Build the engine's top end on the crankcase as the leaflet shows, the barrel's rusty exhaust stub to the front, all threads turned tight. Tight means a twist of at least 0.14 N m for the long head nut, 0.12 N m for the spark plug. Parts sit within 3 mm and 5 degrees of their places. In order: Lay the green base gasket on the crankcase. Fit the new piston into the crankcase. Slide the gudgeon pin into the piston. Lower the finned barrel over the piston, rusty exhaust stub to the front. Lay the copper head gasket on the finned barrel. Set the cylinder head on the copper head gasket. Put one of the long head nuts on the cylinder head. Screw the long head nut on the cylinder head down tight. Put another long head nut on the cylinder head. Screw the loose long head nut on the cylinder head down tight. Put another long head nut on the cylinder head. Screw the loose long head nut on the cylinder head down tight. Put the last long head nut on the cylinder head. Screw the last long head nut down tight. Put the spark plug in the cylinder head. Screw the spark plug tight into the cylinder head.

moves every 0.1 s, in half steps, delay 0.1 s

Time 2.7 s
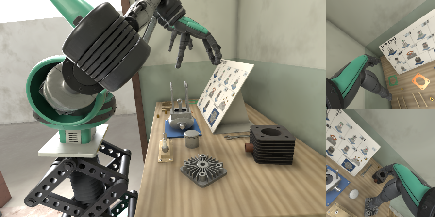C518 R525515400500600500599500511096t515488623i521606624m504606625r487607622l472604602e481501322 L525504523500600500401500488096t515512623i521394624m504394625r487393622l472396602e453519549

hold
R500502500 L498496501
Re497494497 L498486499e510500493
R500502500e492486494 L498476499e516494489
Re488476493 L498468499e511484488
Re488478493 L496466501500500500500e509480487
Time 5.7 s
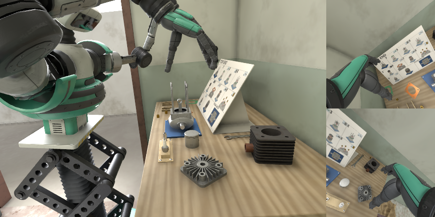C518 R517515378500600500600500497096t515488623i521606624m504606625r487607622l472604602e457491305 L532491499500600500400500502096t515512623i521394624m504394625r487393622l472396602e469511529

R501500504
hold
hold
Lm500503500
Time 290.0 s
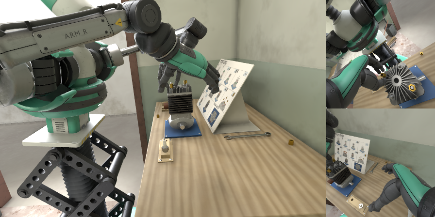C518 R513527369492582557599500514096t515483620i521611621m504611622r487612619l472609599e423507293 L506537437500600500600500503019t515470624i524436625m506436625r490460564l479461558e487494502

L500500500500436500500r500500502e480500546
L499502502500400500500
L499500502500386500500e449494588
L499500502500384500500
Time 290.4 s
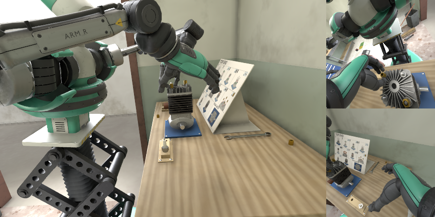C518 R513527369492582557599500514096t515483620i521611621m504611622r487612619l472609599e423507293 L507537437500600500586500551019t515470624i524436625m506436625r490460566l478461559e483494510

L498498501498384501500e430490586
L498498501498384501500
L498498501500384500500
L498498501499386498500e433474547
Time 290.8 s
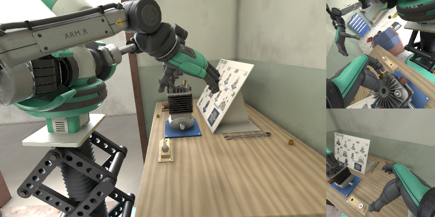C518 R513527369492582557599500514096t515483620i521611621m504611622r487612619l472609599e423507293 L506537437499600501509499600019t515470624i524436625m506436625r490460566l478461560e467492530

L498498499499394498500e440458530
L499498498499400498500
L500498500499404498500e468446497
L500496500499406498500
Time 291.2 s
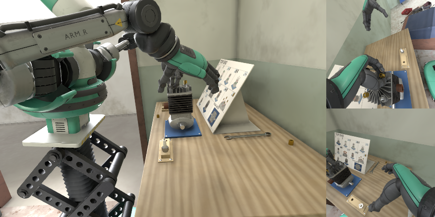C518 R513527369492582557599500514096t515483620i521611621m504611622r487612619l472609599e423508293 L506537437499600500440499580019t515470624i524436625m506436625r490460566l478461560e457482533

L498498501500404500500
L498500501500400500500
L500498500501394498500
L502498499502388499500
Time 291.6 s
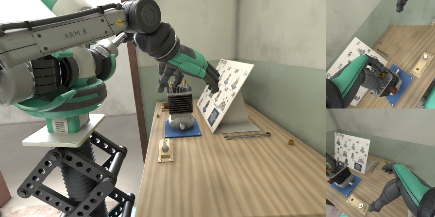C518 R513527369492582557599500514096t515483620i521611621m504611622r487612619l472609599e423508293 L506537437499600499402499521019t515470624i524436625m506436625r490460566l478461560e459470524

L501498498502386499500e538434389
L499498498502384499500
L498498501502384499500t500496500i500503500m500504500e532460382
L498500501502384501500m500505500
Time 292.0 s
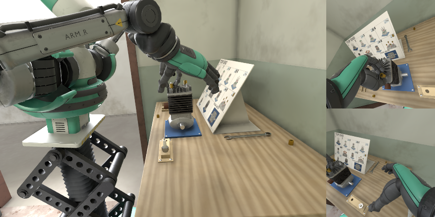C518 R513527369492582557599500514096t515483620i521611621m504611622r487612619l472609599e423508293 L506536437500600499418500442018t515469624i524436625m506437625r490460566l478461560e466459501

L498500501501384502500t500496500i500504500m500505500e527490402
L498502499501384502500t500501500i500504500m500504500
L498500499501418502500
L498500499501504502500t500493498m500503498r500500499
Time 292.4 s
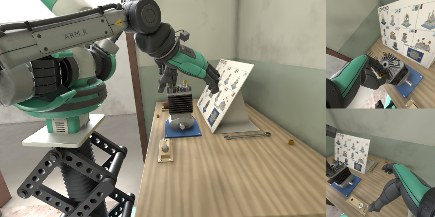C518 R513527369492582557599500514096t515483620i521611621m504611622r487612619l472609599e423508293 L506536437501600499476499403011t515468624i524441625m506442625r490460566l478461560e470458487

L498500501501578502500t501482494i499506497m500507496r500500497l501500498e484494544
L497498503500612500500t503472489i498511495m499511494l501500497
L499498502500616500500t503473488i498511495m499512494r500500497e471506592
L501498502500616500500t502474488r500500497l501500497
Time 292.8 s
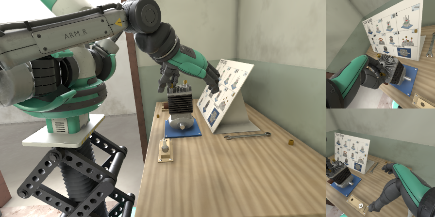C518 R512527369492582557599500514096t515483620i521611621m504611622r487612619l472609599e423508293 L506537437499600500423499436001t517462623i524443624m505447623r490460563l479461557e467458498

L502498501500616500500t501476489m501507497r500500497e467536614
L502498501498616501500t500479490i497510496m501506497r500500497l500500498
L504498499498614501500t499481492i497509497m501504498r500500497l500500498e462566611
L503498497498610499500t497484494i498508498m500503499l500500498
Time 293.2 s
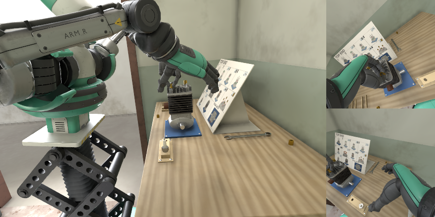C518 R512527369492582557599500514096t515483620i521611621m504611622r487612619l472609599e423508293 L506537438499600500401499514001t519461623i523441624m506448623r490460559l479461554e460469522

L503498495498606499500t496486495m500501500r500499498l500499498
L503498495498602501500t496487495i499507497r500499498
L502500493498596501500t495489496i499505498m500499500l500499499
L500500492498596501500t495491497i499503499m501498501r500499499l500499499e518562518
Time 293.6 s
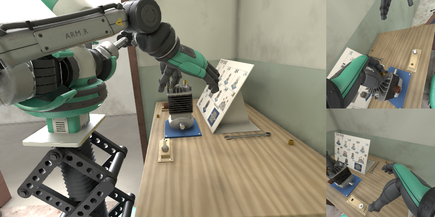C518 R513527369492582557599500514096t515483620i521611621m504611622r487612619l472609599e423508293 L506537438500600500436499576002t517462624i524442624m505448623r490459557l479459552e457483534

L500498492498598501500t495492497i499504499e537572504
L500500494499602502500i499503499r499499499l500499499e549568490
L498500494499610502500r499499499
L498500494499614502500t499491497i499502499m500501499r499499499
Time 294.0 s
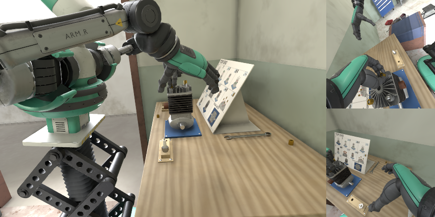C518 R513527369492582557599500514096t515483620i521611621m504611622r487612619l472609599e423508293 L507537438500600501503499600005t515464624i524443624m506445624r490458556l478458551e466495531

L498500494499616502500t499490497e570516435
L498500494499618502500t500489496m500502499r500499500
L498498494499618502500t500487495i499504499m500504499e568506413
L498498494501618502500t500486494i499505498m500504498e560496407
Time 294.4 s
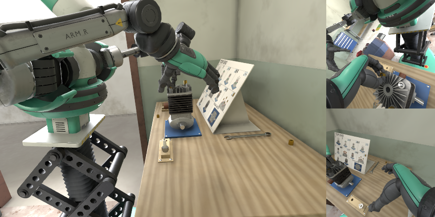C518 R513527369492582557599500514096t515483620i521611621m504611622r487612619l472609599e423508293 L507537438501600499576500565004t515463624i523442624m506445624r490457556l478458551e480498517

L496498495501618502500t500485495i499507498m500506498e548488408
L496498495501600502500t499491497i499504499m500503499
L497498497502556501500t500499500i500501500m500501500
Lt499501500i500499500m500499500
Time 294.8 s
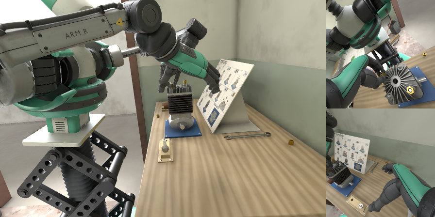C518 R513527369492582557599500514096t515483620i521611621m504611622r487612619l472609599e423507293 L507537437500600499600500506004t516463624i524442625m506445624r490457556l478458551e487497504

Lt499501500i500498500m500497500
Lt499502500i500497500
Lt499502500i500497500m500496500
Lt499503499i500497500m500496500
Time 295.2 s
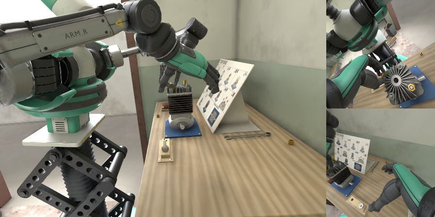C518 R513527369492582557599500514096t515483620i521611621m504611622r487612619l472609599e423507293 L507537437500600500600500503010t515466624i524439625m506443624r490457556l478458551e488497502

Li500499500
Lt500502500m500496501r500502503l500501503
Lt500502501i500499500r500503504
Lm500497501r500502506l501502506
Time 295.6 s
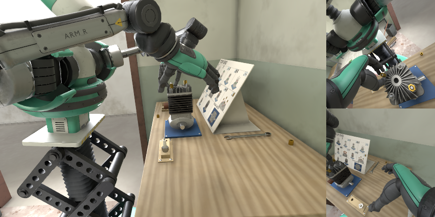C518 R513527369492582557599500514096t515483620i521611621m504611622r487612619l472609599e423507293 L506537437500600500600500503016t515469624i524437625m506438625r490458558l478459552e488497502

Lr500500504l501501503
Lt500501500r500500503l500500503
Lr500500502l500500502
Lr500500502
Lr500500502
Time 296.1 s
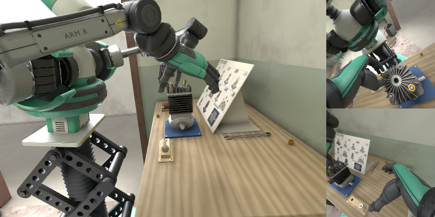C518 R513527369492582557599500514096t515483620i521611621m504611622r487612619l472609599e423507293 L506537437500600500600500503019t515471624i524436625m506436625r490460564l478460558e488497502

Lr500500502l501500501
L498500501500484500500
L498500501500440500500e482498543
L498500501500404500500l500501501
L499500502498388501500e451498588
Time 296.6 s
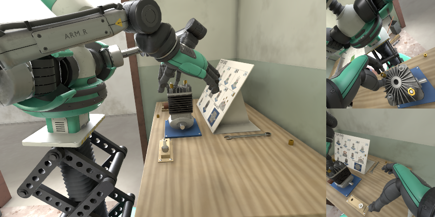C518 R513527369492582557599500514096t515483620i521611621m504611622r487612619l472609599e423507293 L506537437500600500598500521019t515471624i524436625m506436625r490460566l479460559e486497506

L499500502498384501500
L498498501500382500500e433488585
L498498501500382500500
L498498501499384498500
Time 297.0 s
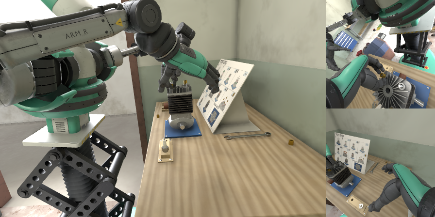C518 R513527369492582557599500514096t515483620i521611621m504611622r487612619l472609599e423508293 L506537437500600501551499586019t515471624i524436625m506436625r490460566l478461560e475496523

L498498501498386499500e433476549
L499498498498394499500
L499498498498400499500e457460517
L498500499499404498500
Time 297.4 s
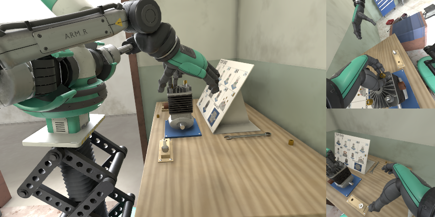C518 R513527369492582557599500514096t515483620i521611621m504611622r487612619l472609599e423508293 L506537437499600500464500593019t515471624i524436625m506436625r490460566l478461560e460489534

L498498501500404500500
L500498500500400500500e506444471
L500498500500398500500
L500498500502394499500e533428430
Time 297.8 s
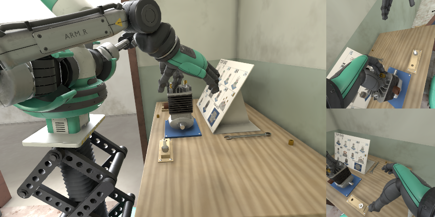C518 R513527369492582557599500514096t515483620i521611621m504611622r487612619l472609599e423507293 L506537437499600499412500548019t515471624i524436625m506436625r490460566l478461560e460478529

L500500500502388499500
L500500500502384499500e543432391
L500500500502384499500
L500498500502384501500t500496500i500503500m500505500e537458385
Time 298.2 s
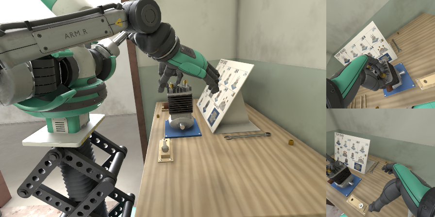C518 R513527369492582557599500514096t515483620i521611621m504611622r487612619l472609599e423508293 L506537437500600499405499470019t515471624i524436625m506436625r490460566l478461560e468466509

L498498501502384501500
L496500501502384501500t500496500i500504500m500505499e525484403
L496502499501384502500t500496500i500504500e512484409
L498500499501418502500t501499500i499500500m500501500
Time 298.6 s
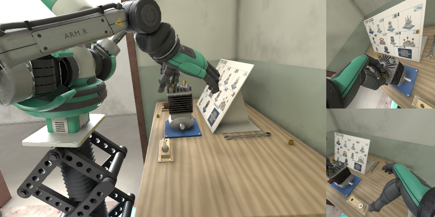C518 R513527369492582557599500514096t515483620i521611621m504611622r487612619l472609599e423508293 L506536438500600499449499414012t515468624i524439625m506441625r490460566l478461560e473462494

L500498500501504502500t502490497i499503499m500505498r500500499l500500499e492490494
L499500502501578502500t503480492i498508497m500509496r500500497l501500497e482492543
L499498502500612500500t503473488i498513495m499513494
L498498501500616500500m499511495r500500497l501499497
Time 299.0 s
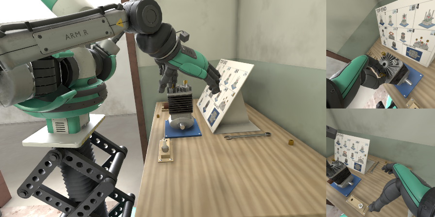C518 R513527369492582557599500514096t515483620i521611621m504611622r487612619l472609599e423508293 L506537437499600500447499415004t517463623i523442624m506445624r490460564l479461558e470460494

L501498502500616500500t500476490m500509496r500500497l501499497
L502498501500616500500t499479491i498511496m500506497
L502498499498618501500t498481492i498510496m500504498r500500497l500500498
L501498498498616501500t498484494i499507498m500503499l500500498e460570610
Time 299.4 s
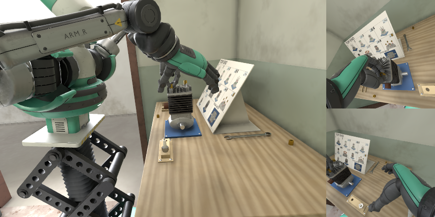C518 R512527369492582557599500514096t515483620i521611621m504611622r487612619l472609599e423508293 L506537437499600500404499472002t518462623i524442624m505448623r490460561l479460555e466465511

L503498497498610499500t497487495m501502499r500499497l500500498
L503498497498606499500t497488496i499506498m501501500l500499498
L501500496498602501500t497489496i498505498r500499498e478560551
L501500496500598500500t497492497i499503499m501500500r500499498
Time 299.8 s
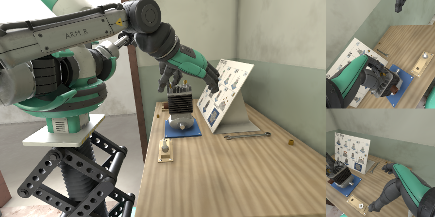C518 R513527369492582557599500514096t515483620i521611621m504611622r487612619l472609599e423508293 L506537438499600500418499558003t517463624i524443625m506447624r490459558l479460552e458483533

L500500494500596500500t497492497l500499499e507532510
L498500494498594501500t497492497m500499500r499499499
L498500494499596502500t497490497r499498499
L499500496499606502500t498489496m500501500e553524467
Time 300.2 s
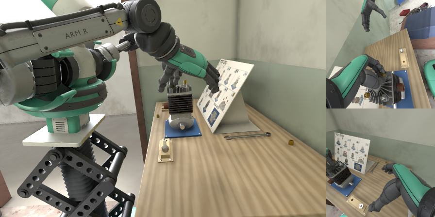C518 R513527369492582557599500514096t515483620i521611621m504611622r487612619l472609599e423507293 L507537438500600500473500596004t515464624i524443625m506446624r490458556l478458551e462490533

L498500494499614502500t499487495i499504498m500503499
L498500494499616502500
L498500494501618502500e575512423
L496498495501618502500t499486495i499505498m500504498
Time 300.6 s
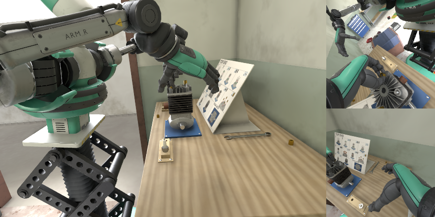C518 R513527369492582557599500514096t515483620i521611621m504611622r487612619l472609599e423508293 L507537438500600500541500591004t515463623i524443624m506446624r490457556l478458551e472493526

L496498495501618502500t499484494i498507498m500505498e564502406
L496498495501618502500
L496498495501604502500t500489496i499504498m500503498e537498422
L496498495502562501500t500498499i500501499m500501499
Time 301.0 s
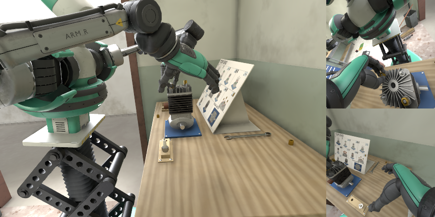C518 R513527369492582557599500514096t515483620i521611621m504611622r487612619l472609599e423508293 L507537437500600499598500521003t515463623i524443625m506446624r490457556l478458551e486494505

Lt500501500i500499500m500499500
Lt499502500i500499500m500498500
L496498499t499502500i500498500m500497500
Lt499502500i500498500m500497501
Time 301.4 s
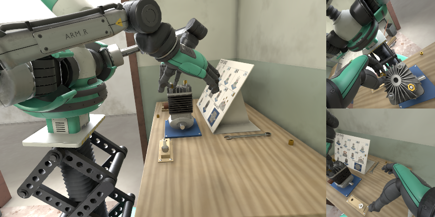C518 R513527369492582557599500514096t515483620i521611621m504611622r487612619l472609599e423508293 L507537437500600499600500503007t516465624i524441625m506445624r490457556l478458551e487494502

Lt499502500i500497500m500497501
Li500499500m500498500
Li500501500
Lt500501500i500501500m500496500r500501502l500501501
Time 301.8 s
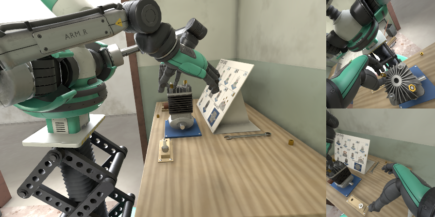C518 R513527369492582557599500514096t515483620i521611621m504611622r487612619l472609599e423508293 L506537437500600500600500503013t515468624i524438624m506441624r490457556l478458551e487494502

Lt500502501i500499501m500496501r501504503l501503503
Li500497501m500496501r500501505l501502505
Lr500501503
Lt500501500r500499505l500500502
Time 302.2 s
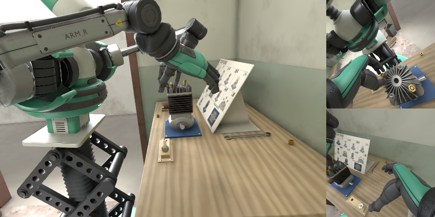C518 R513527369492582557599500514096t515483620i521611621m504611622r487612619l472609599e423508293 L506537437500600500600500503018t515470624i524437625m506437625r490459560l479461555e487494502

Lm501499500l500500502
Lr500499503
Lr500500502l501500502
L500500500500486500500r500501502
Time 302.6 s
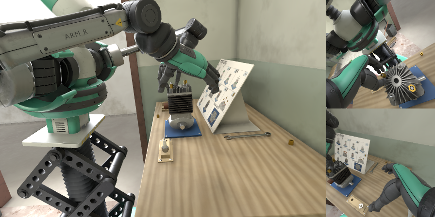C518 R513527369492582557599500514096t515483620i521611621m504611622r487612619l472609599e423508293 L506537437500600500600500503019t515471624i524436625m507436625r490458564l478461557e487494502

L500500500500446500500l500500502
L501500502500406500500e468500568
L499498504500388500500l500500501
L499498502499384498500e441494591
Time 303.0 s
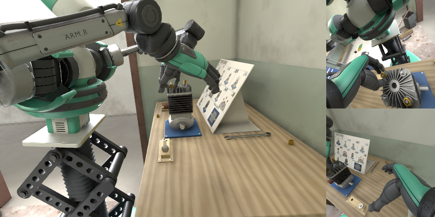C518 R513527369492582557599500514096t515483620i521611621m504611622r487612619l472609599e423507293 L507537437500600501583500556019t515470624i524436625m507436625r490460566l478461559e481494514

L498500501499382498500
L498498499498382501500e425484579
L498498501498384501500
L500498500499386498500
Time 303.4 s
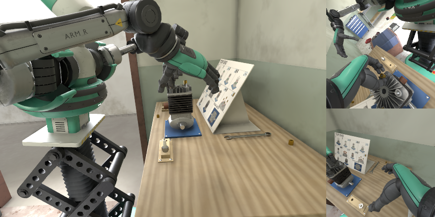C518 R513527369492582557599500514096t515483620i521611621m504611622r487612619l472609599e423507293 L506537437499600501523500597019t515470624i524436625m507436625r490460566l479461559e471492526

L500498500499392498500e441464532
L498498499499400498500e452450514
L498498499499406498500
L500498500499406498500e480446487
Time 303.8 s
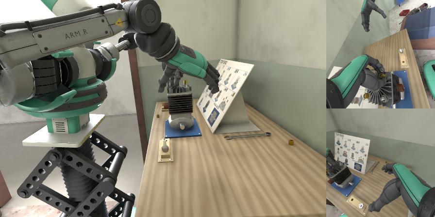C518 R513527369492582557599500514096t515483620i521611621m504611622r487612619l472609599e423508293 L506537437499600500450499587019t515470624i524436625m507436625r490460566l479461559e459485534

L500498500499404498500t500495500i500505500m500504500
L500498500500400500500e516446456
L500498500500396500500t500495500i500506500m500505500
L500498500502390499500t500499500i499501500m499500500
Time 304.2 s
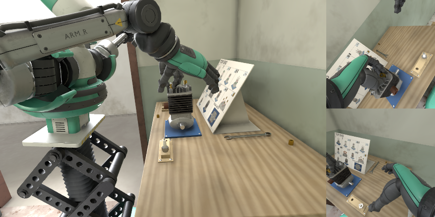C518 R513527369492582557599500514096t515483620i521611621m504611622r487612619l472609599e423508293 L506537437499600499403499525011t515466624i524441626m507440625r490460566l479461559e459472525

L500498500502406499500t501490497i499505498m499504498r500500499l500500499
L499498498502486499500t502482494i498508497m499507497r500500497l501500497
L500500500502566499500t502480492i498510496m500509496e480540558
L501500504500602500500t503479491m500510496r500500497l501499497
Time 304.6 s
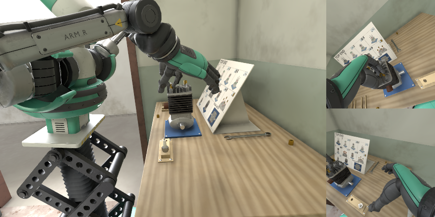C518 R513527368492582557599500514096t515483620i521611621m504611622r487612619l472609599e423508293 L506537437499600500400499500004t514463624i523445624m506441624r490460564l479461557e463466517

L501500502498608501500t503481492i499506498m500509496r500500497l501499498
L502500499500602500500t502482493l500500498e479564556
L503500497500598500500t501484493r500500497l500500498
L503500497498596501500t500485494i499506498m500507497l500500498
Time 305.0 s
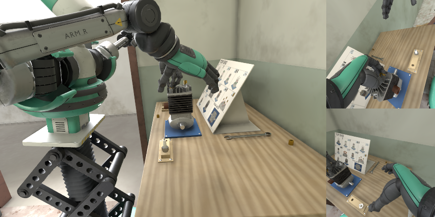C518 R513527369492582557599500514096t515483620i521611621m504611622r487612619l472609599e423508293 L506537437500600501426499568004t516462623i524445624m506442624r490460561l479460555e458480532

L503500497498596501500t500486494i499504498m500506497r500499497l500499498
L501500498498598501500t500486495i499503499m500505498l500499498
L501500498498606501500t500487495
L501500496499614502500t500485495r499499498l500499499
